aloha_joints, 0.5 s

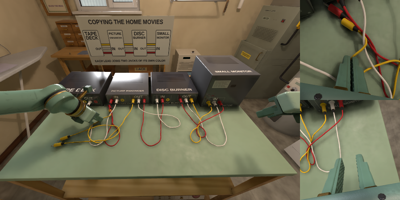R joints 136 90 -109 134 113 -100 74, 427 -378 174, 45 -1 -89, 0 -100 1, 22. L joints 114 58 -120 114 -117 53 -169, 524 238 31, 36 -26 -90, -57 -82 1, 2. Torso joints 270. Base. Head 0 41. Camera 178 0 453, 75 0 -66, 0 -100 0
[1.985, 1.019, -2.097, 1.995, -2.034, 0.933, -2.943, 0.02, 2.366, 1.566, -1.905, 2.330, 1.970, -1.738, 1.300, 0.20, 0.270, 0.000, 0.000, 0.000, 0.000, 0.722]

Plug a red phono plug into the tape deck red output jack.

[2.124, 0.922, -2.046, 2.032, -1.967, 1.070, -2.879, 0.00, 2.367, 1.567, -1.904, 2.330, 1.972, -1.739, 1.300, 0.20, 0.270, 0.000, 0.000, 0.000, -0.001, 0.722]
